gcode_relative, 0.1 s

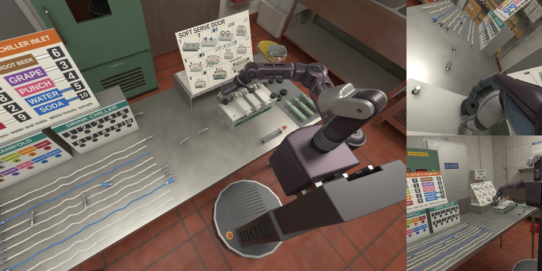R 501 96 925, -1 -1 -100, 15 99 -1, 34, tips 13 16 105, 20 63 105, 6 62 105, -8 34 55, -18 32 50. Base. Camera -108 435 1703, 48 -18 -86, -29 -96 4

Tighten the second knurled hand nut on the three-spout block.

G91 G1 X0.2 Y0.1 Z0.3 A0.1 B0.1 C7.5 S10.5
M100 (thumb) 0.0 -2.2 -0.5
M100 (index) -0.5 3.8 0.1
M100 (middle) -0.5 3.8 -0.4
